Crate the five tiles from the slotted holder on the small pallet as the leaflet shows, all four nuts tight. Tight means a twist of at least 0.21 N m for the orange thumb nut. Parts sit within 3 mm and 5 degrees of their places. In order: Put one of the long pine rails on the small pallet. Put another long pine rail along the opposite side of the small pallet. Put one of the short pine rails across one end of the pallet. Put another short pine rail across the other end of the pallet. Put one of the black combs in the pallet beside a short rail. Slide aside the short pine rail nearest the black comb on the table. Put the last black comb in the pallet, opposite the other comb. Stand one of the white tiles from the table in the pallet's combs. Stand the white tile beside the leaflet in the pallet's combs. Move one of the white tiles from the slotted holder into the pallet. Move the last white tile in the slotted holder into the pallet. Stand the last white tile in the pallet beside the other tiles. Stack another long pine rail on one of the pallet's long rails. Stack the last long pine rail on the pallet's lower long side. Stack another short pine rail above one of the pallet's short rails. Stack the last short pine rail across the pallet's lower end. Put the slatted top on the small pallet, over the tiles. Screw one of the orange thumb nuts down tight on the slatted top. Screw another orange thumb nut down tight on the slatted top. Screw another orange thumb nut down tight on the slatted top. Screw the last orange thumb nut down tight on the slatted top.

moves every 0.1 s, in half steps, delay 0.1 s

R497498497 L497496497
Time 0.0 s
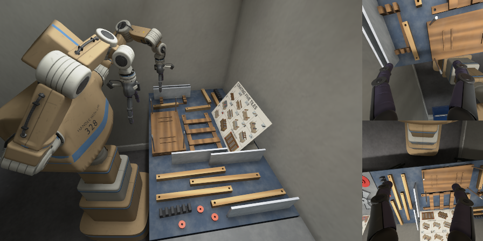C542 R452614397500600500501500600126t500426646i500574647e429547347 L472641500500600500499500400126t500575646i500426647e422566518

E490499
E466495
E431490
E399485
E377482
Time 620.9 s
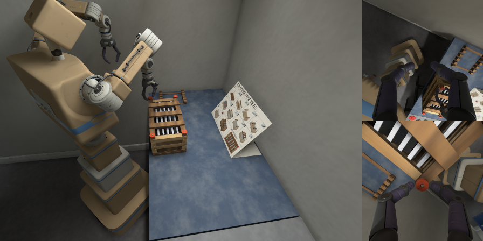C542 R453657484500600499453499412036t500474646i500526646e467557438 L389614527500600500584500554034t500526646i500475646e334536517

R500496497502374501500e504506501
R500498497502376501500
R500498497500376500500e497502503
R500498497500376500500e500506503
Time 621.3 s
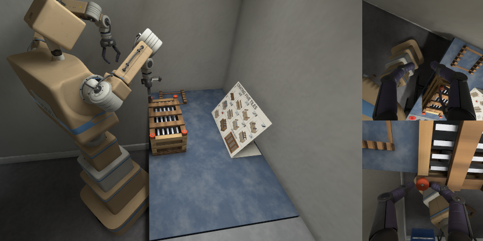C542 R453657484500600500539500408036t500474646i500526646e467556438 L389614527500600500584500554034t500526646i500475646e334536517

R500498497500374500500e502506501
R500498497500376500500e499502502
R500496497500376500500e502504501
R500496497502374501500
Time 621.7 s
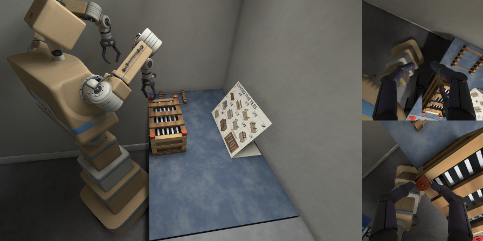C542 R453657484501600499596499471036t500474646i500526646e467557438 L389614527500600500584500554034t500526646i500475646e334536517

R500500497502374501500
R498504496500376500500
R498506496500404500500
R498502499500450500500
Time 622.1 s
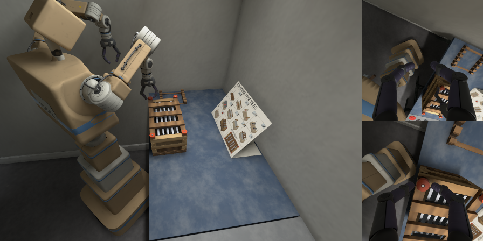C542 R453658484500600500584500555036t500474646i500526646e464554438 L389614527500600500584500554034t500526646i500475646e334536517

hold
hold
hold
hold
hold
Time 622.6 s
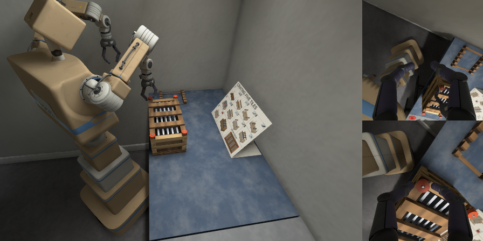C542 R453658484500600500576500565036t500474646i500526646e464554439 L389614527500600500584500554034t500526646i500475646e334536517

hold
R501498496t500505500i500495500
R501498496500506500500
R501498496500544500500t500505500
R500498497501586498500t500502499i500497499
R500498497501610498500t500509497i500486495
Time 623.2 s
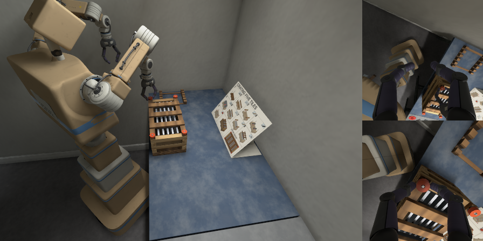C542 R453658484500600500587500549027t500479646i500522647e466556438 L389614527500600500584500554034t500526646i500475646e334536517

R500498497503616500500t500516494i500476490
R500498497502618501500t500519492i500472488
R500496497500618500500t500519492
R500496497500616500500t500518493i500475490
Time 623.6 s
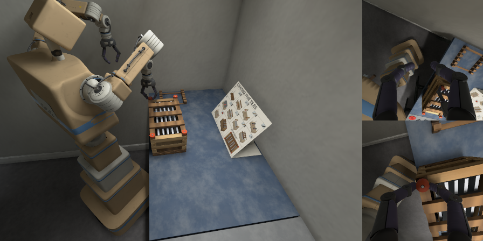C542 R453658484500600500596500471022t500480645i500519645e470560438 L389614527500600500584500554034t500526646i500475646e334536517

R500496497501618498500t500517494i500477491
R500496497501618498500t500515494i500479491
R500498497500614500500t500514495i500480493
R500498497500614500500t500513496i500483494
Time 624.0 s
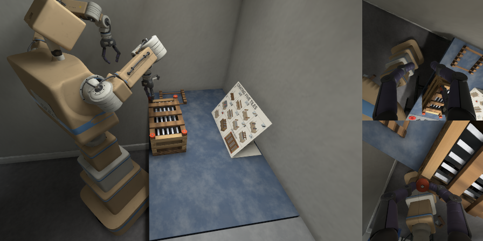C542 R453658484501600500543500410022t500480645i500519646e473565439 L389614527500600500584500554034t500526646i500475646e334536517

R501496496500616500500t500512496i500485495
R501496496500616500500t500511496i500486495e503512503
R501498496500616500500t500510497i500488496e497502503
R501498496500614500500t500508497i500490497
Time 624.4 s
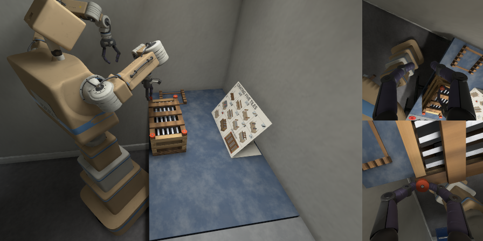C542 R453658484500600500463500407022t500480646i500519646e474568439 L389614528500600500584500554034t500526646i500475646e334536517

R501498496500614500500e499502502
R501498496500618500500t500507497i500491497
R500496494500616500500t500507498i500492497e496496502
R500498494500614500500e497496500
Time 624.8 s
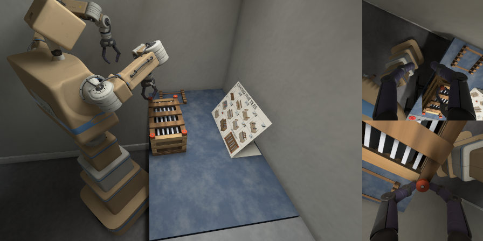C542 R453658484500600500407500462023t500480646i500520646e474569439 L389614528500600500584500554034t500526646i500475646e334536517

R500498494500616500500t500508497i500490496e496496502
R500496494500618500500t500509497i500489496e499502502
R500496494500614500500i500488496e502506501
R500498494500616500500t500510496i500486495e499502502
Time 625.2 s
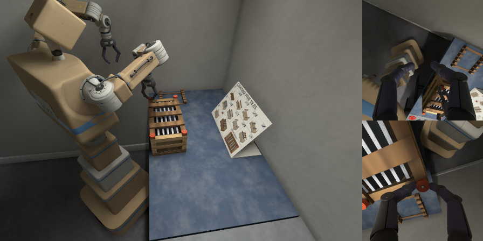C542 R453658484500600500410500543023t500480646i500520646e474568439 L389614528500600500584500554034t500526646i500475646e334536517

R498496496500614500500
R498496496500618500500e499500502
R498496496502614501500i500485495e500500500
R498496496501616498500i500484495
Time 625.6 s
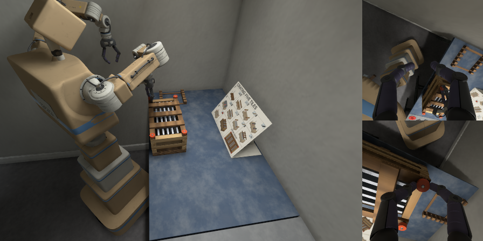C542 R453658484500600500469500595023t500481645i500520646e475568438 L389614527500600500584500554034t500526646i500475646e334536517

R498496496500608500500t500510496e499502502
R498496496500570500500
R498496496500528500500
hold
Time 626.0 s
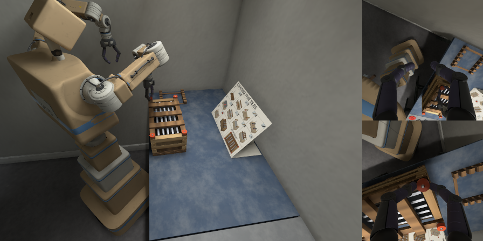C542 R453658484500600500529500596022t500481645i500520646e475569439 L389614527500600500584500554034t500526646i500475646e334536517

Rt500509497i500485495
Rt500507498i500489497
Rt500502499i500496499
Rt500499500i500501500
Rt500498500i500502500
Rt500498500
hold
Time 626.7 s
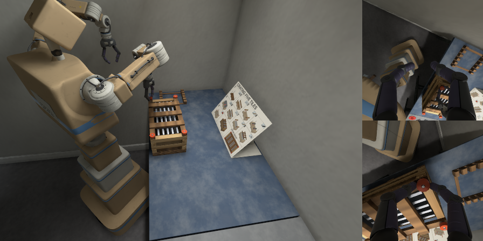C542 R453658484500600500530500596027t500479646i500523647e475569438 L389614527500600500584500554034t500526646i500475646e334536517

R500498497500492500500t500497500i500503500
R498494499502450501500
R498490499502406501500t500498500i500502500e490478499
R500492500502382501500t500498500e487474499
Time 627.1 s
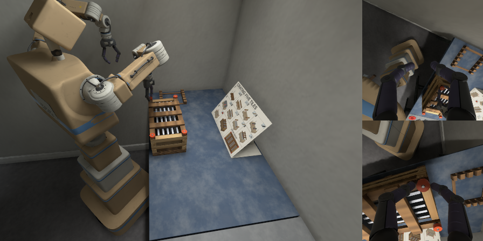C542 R453658484500600500498500600033t500476646i500525647e474567438 L389614527500600500584500554034t500526646i500475646e334536517

R500494497500374500500e483474501
R500496497500376500500t500498500
R500498497500376500500
R500498497500376500500
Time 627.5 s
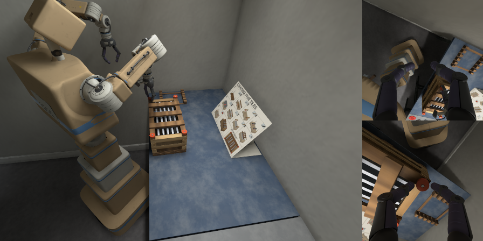C542 R453657484499600500421500561035t500474646i500525647e471562438 L389614527500600500584500554034t500526646i500475646e334536517

R500498497500376500500e479476503
R500496497500376500500
R500496497500376500500e487488502
R500498497502376501500e499502502
